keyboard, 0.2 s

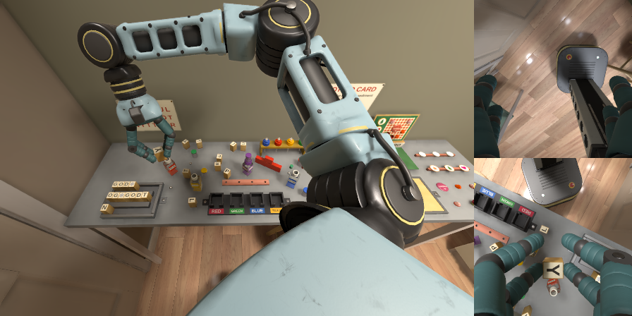R -190 328 295, 16 94 -29, -89 1 -46, 17, tips 19 -17 131, 19 17 131, -19 18 131, -19 -18 131. L -344 301 -101, 0 100 0, 70 0 71, 112, tips 19 66 131, 19 -66 131, -19 -66 131, -19 66 131. Base. Head -46 50. Camera 598, 0 77 64, 100 0 0

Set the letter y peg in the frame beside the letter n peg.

R> a23 s5 i1 e22 x1
